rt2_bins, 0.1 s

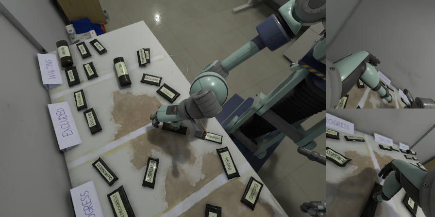R 565 -314 34, 4 3 -100, 58 -82 0, 55, tips 15 12 124, 24 82 126, 6 82 125, -10 40 66. L 460 21 230, 48 -86 -17, -87 -44 -20, 96, tips 15 12 123, 21 -106 124, 4 -106 125, -13 -107 122. Camera 691 -189 577, -28 -31 -91, -74 67 0

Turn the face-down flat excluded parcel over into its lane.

0 128 128 128 128 128 127 109 128 128 128 128 128 128 128 128 128 128 128 128 128 128 128 128 128 128 0 128 128 128 128 128 128 128 128 128 128 128 128
